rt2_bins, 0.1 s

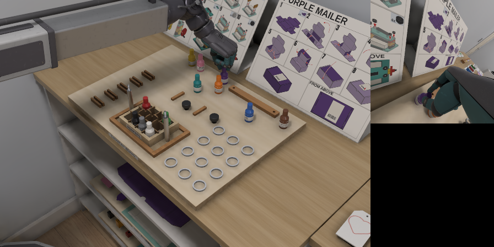R 899 138 83, 0 0 -100, 73 -68 0, 0, tips 22 34 123, 20 59 122, 5 29 74, -9 31 82, -18 33 72. Base. Camera 325 -849 868, 30 68 -67, 91 -42 -3

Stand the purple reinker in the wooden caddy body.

0 127 128 140 128 128 124 255 128 128 128 128 128 128 128 128 128 128 128 128 128 128 128 128 128 128
